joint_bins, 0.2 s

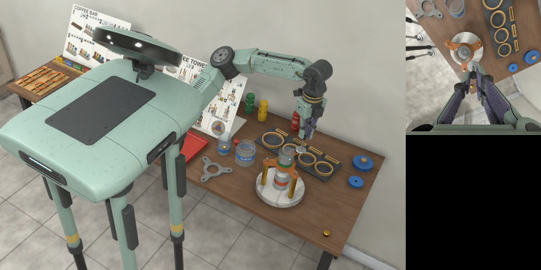R joints 5 118 75 89 -118 -103 19, 503 -406 310, 1 -1 -100, 87 -50 1, 12. Torso joints 606. Base. Camera -608 -697 1253, 63 40 -66, 55 -83 2

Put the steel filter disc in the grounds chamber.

112 128 118 148 122 129 121 16 127 128 128 128
